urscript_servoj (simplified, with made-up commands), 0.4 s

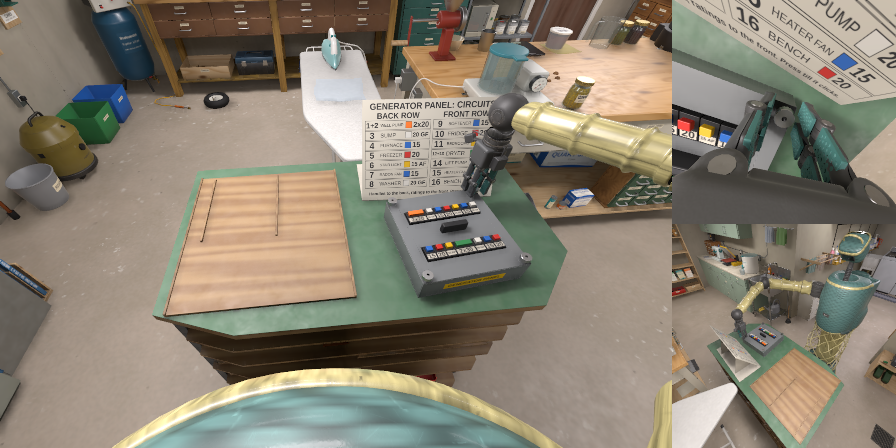R joints 94 57 77 89 -88 -80 16, 807 -425 971, 0 1 -100, 27 -96 0, 33. Torso joints 721. Base. Head -1 48. Camera 129 -3 1568, 67 -1 -74, -2 -100 0
servoj([1.6335, 0.9975, 1.3511, 1.5483, -1.5307, -1.3995, 0.2720])
rq_move(181)
set_torso([0.721])
set_base([0.000, 0.000, 0.0000])
set_head([-0.0186, 0.8388])

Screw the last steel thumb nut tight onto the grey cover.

servoj([1.6129, 0.9981, 1.3730, 1.5480, -1.5447, -1.4076, -0.5405])
set_torso([0.724])
set_base([0.000, 0.000, -0.0002])
